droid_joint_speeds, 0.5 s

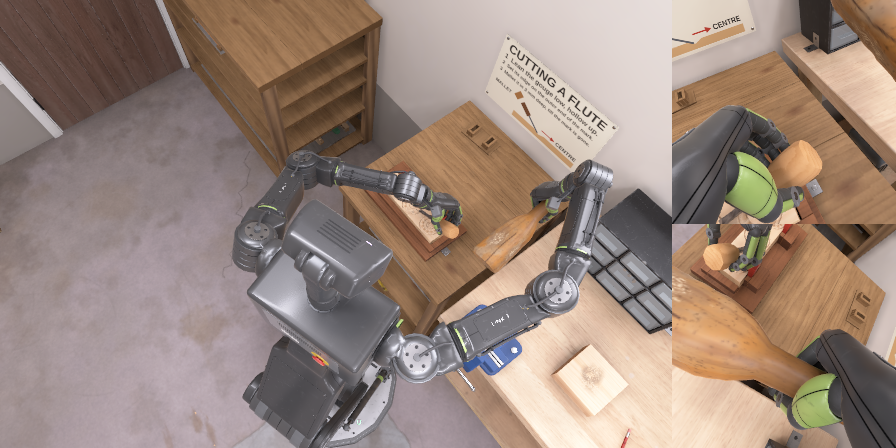R joints 98 34 -90 48 105 -92 -56, 587 -304 1090, -17 -36 -92, 28 87 -40, 0, tips 14 46 121, 21 48 125, 4 42 121, -12 47 122, -27 48 108. L joints 66 19 -75 98 53 -60 61, 471 -101 982, -21 -38 -90, -91 42 3, 32, tips 14 -21 124, 21 -69 125, 4 -68 125, -12 -65 121, -27 -65 109. Torso joints 479. Base. Camera -173 -203 2278, 33 26 -91, 59 -81 -2

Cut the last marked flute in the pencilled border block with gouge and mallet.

[0.00, 0.00, 0.00, -0.02, 0.00, -0.02, -0.04, 1.00, 0.000, 0.000, 0.000, 0.000, 0.000, 0.000, 0.000, 0.000, 0.000, 0.000, 0.000, 0.000, 0.000, 0.000, 0.000, 0.00, 0.00, 0.00, 0.00, 0.00, 0.00, 0.00, 0.82, 0.000, 0.000, 0.000, -0.001, 0.003, -0.002, 0.000, 0.000, 0.000, 0.000, 0.000, 0.000, 0.000, 0.000, 0.000, 0.000, 0.000, 0.000, 0.002]
